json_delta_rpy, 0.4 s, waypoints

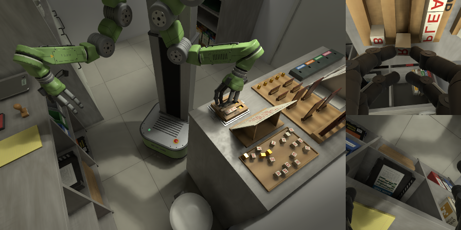R 503 -252 119, 0 0 -100, 0 100 0, 126, tips 18 -74 147, 18 74 147, -18 74 147, -18 -74 147. L 168 396 85, 43 -17 -89, 55 83 11, 14, tips 18 14 147, 18 -16 147, -18 -12 145, -18 11 145. Base. Camera 750 458 736, -52 -30 -80, -45 89 -4

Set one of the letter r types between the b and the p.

{"right": {"position": {"x": -0.1, "y": 0.3, "z": 0.1}}, "left": {"position": {"x": -1.1, "y": -0.4, "z": -12.6}, "rotation": {"roll": -0.2, "pitch": 0.5, "yaw": 0.2}, "grip": 0.00, "thumb": {"thumb_x": 0.0, "thumb_y": -9.2, "thumb_z": -3.9}, "index": {"index_x": 0.0, "index_y": 14.5, "index_z": -5.3}, "middle": {"middle_x": 0.0, "middle_y": 8.8, "middle_z": -3.3}, "ring": {"ring_x": 0.0, "ring_y": -7.7, "ring_z": -3.3}}, "base": {"forward": -0.2, "left": 0.1, "turn_left": 0.0}}
